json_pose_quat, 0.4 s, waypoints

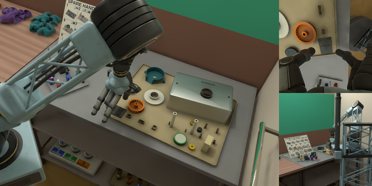R 546 166 920, 0 -1 -100, -90 -43 1, 65, tips 0 -45 170, 30 124 157, 0 43 172, -30 125 157. Base. Camera 196 -561 1823, 37 59 -72, 89 -44 9
{"arm": {"position": [0.546, 0.166, 0.920], "rotation": [0.004, 0.845, -0.535, 0.000], "gripper": 0.065, "thumb": [0.000, -0.045, 0.170], "index": [0.030, 0.124, 0.157], "middle": [0.000, 0.043, 0.172], "ring": [-0.030, 0.125, 0.157]}, "base": [0.000, 0.000, 0.000]}

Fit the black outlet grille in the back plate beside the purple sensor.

{"arm": {"position": [0.549, 0.163, 0.908], "rotation": [0.001, 0.894, -0.448, -0.002], "index": [0.030, 0.125, 0.157], "middle": [0.000, 0.042, 0.172]}}
